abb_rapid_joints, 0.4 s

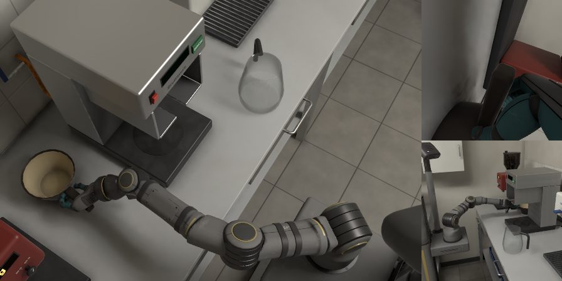R joints 128 -74 110 64 132 42 -150, 716 268 59, 86 -9 -50, 10 99 0, 27, tips 13 18 105, 18 57 105, 4 58 105. Torso joints 520. Camera 125 445 1238, 27 -38 -88, -84 -54 -2
MoveAbsJ [127.5,-73.6,110.1,64.0,132.1,42.0,-149.5], vmax, fine, tool0;
g_MoveTo 27.3;
Set_thumb [13.1,17.6,104.5];
Set_index [17.6,57.3,105.2];
Set_middle [3.6,57.8,105.4];
Set_torso [520.1];

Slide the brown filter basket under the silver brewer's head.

g_MoveTo 6.7;
Set_thumb [13.1,23.8,104.5];
Set_index [17.6,52.0,105.2];
Set_middle [3.6,51.8,105.6];
